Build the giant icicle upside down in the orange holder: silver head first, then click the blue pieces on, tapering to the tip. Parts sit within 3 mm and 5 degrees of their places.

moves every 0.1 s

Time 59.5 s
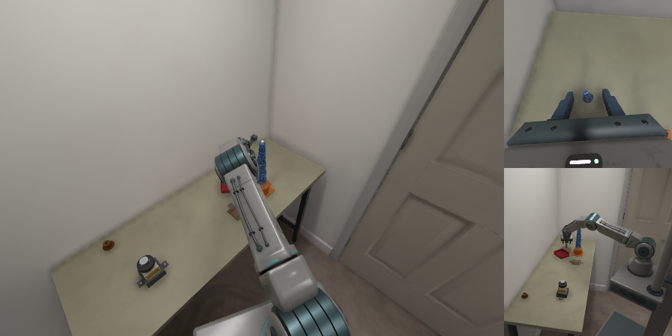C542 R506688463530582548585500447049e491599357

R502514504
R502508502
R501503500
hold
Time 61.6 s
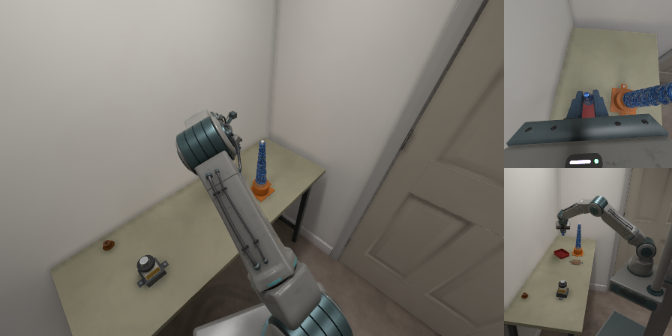C542 R484645442530582549585500448018e479564333

R513451476500501500500
R523453478
R533456481
R538459484
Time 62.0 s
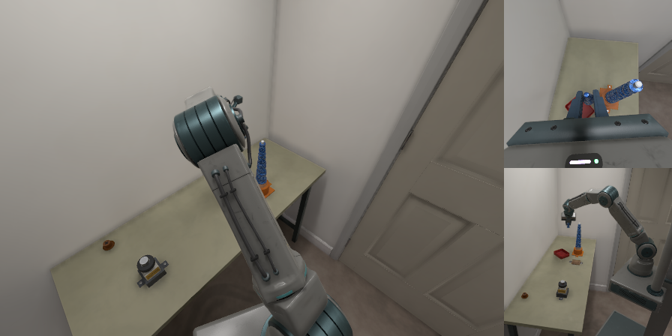C542 R493626433530582549585500447018e486548322

R541463485
R541467486
R536479488
R527492490
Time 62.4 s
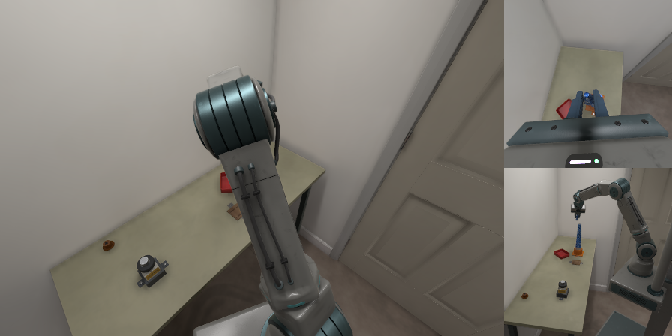C542 R509612427530582549585500447018e496538314

R515503495
R505507498
R500506500
R499504500
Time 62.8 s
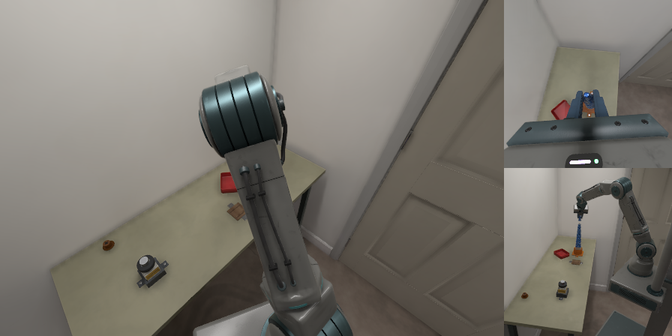C542 R513614425530582549585500447018e498538313

hold
hold
hold
R500504500
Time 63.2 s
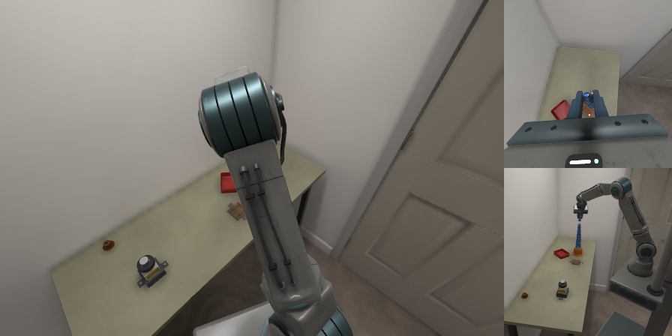C542 R513614425530582549585500447018e498538314

R500508500
R499511500
R499511500
R500511499
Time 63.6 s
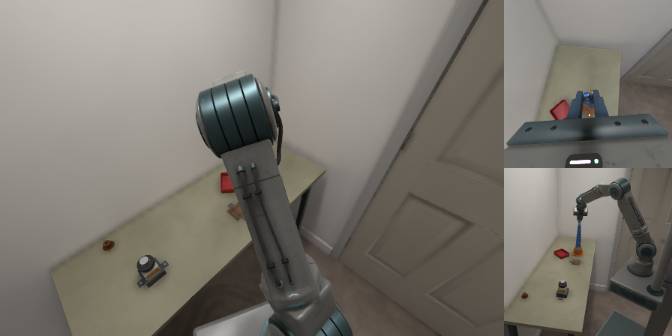C542 R513619425531582549585500447018e497539315

R500511499
R500508500
R500505500
R500504500
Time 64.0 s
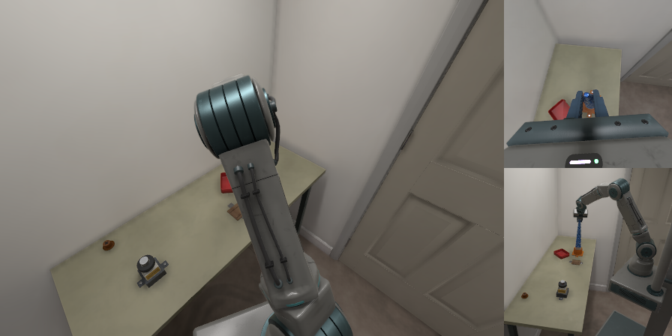C542 R513622425530582549585500447018e496540316

R500505500
R500506500
R500507500
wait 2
R500505500
R500502500
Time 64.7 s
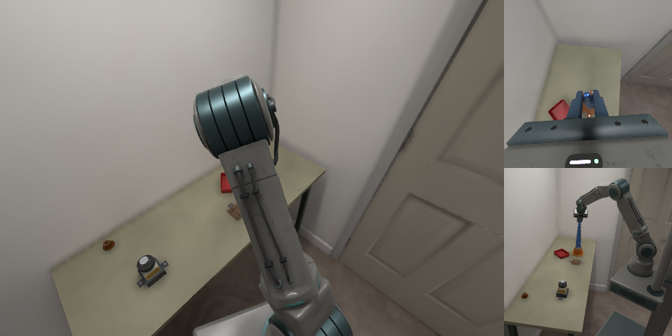C542 R513622425531582549585500447018e495540316

R500498501
R500496501
R501495500
hold
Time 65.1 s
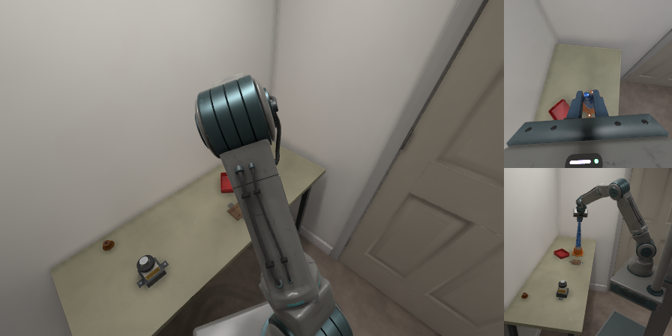C542 R513621425530582549585500447018e496539315

hold
hold
R500501500
hold
R500502500
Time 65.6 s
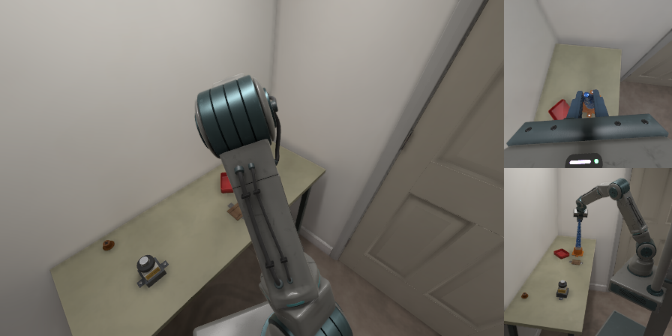C542 R513621425530582549585500447018e496539315

R500502500500500500529
hold
hold
hold
R500499500
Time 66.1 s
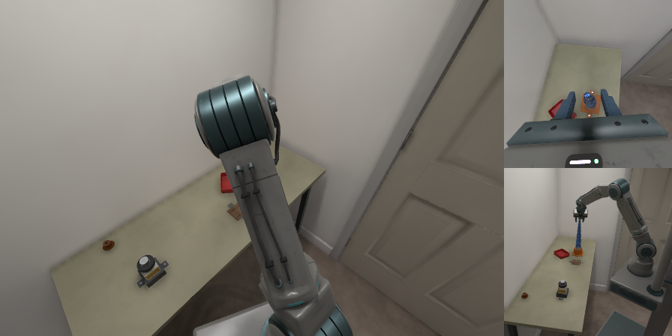C542 R513622425530582549585500447047e496540316

R500492500
R500483499
R499471498499500501500
R497462495498500501500
